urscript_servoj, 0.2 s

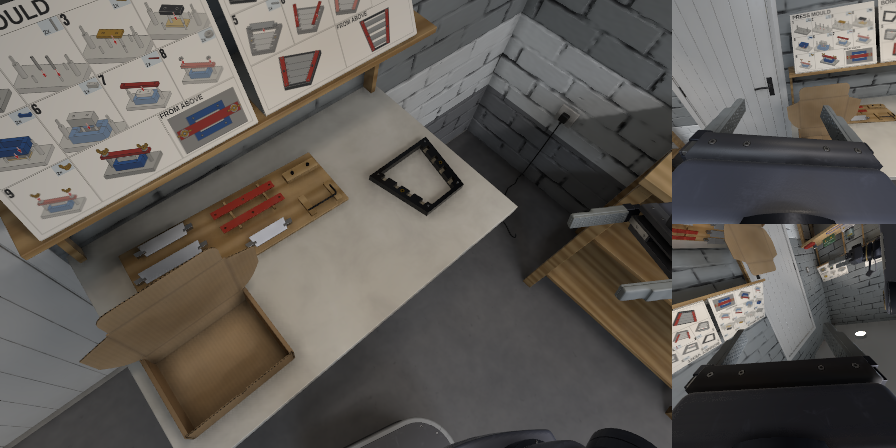R joints -14 -15 -39 105 55 91 96, 332 -232 1294, 31 95 -11, -90 33 29, 110. L joints 97 -47 -10 141 85 87 53, 231 390 1235, 95 29 -7, 27 -94 -22, 110. Torso joints 527. Base. Camera 274 185 1755, 43 -23 -88, -40 -92 4
servoj([-0.2518, -0.2591, -0.6785, 1.8349, 0.9673, 1.5930, 1.6707]) # right
rq_move(0) # right
servoj([1.7009, -0.8181, -0.1754, 2.4660, 1.4819, 1.5117, 0.9337]) # left
rq_move(0) # left
set_torso([0.527])
set_base([0.000, 0.000, 0.0000])

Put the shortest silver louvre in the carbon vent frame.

servoj([-0.2123, -0.2262, -0.6414, 1.8345, 0.9550, 1.5644, 1.5284]) # right
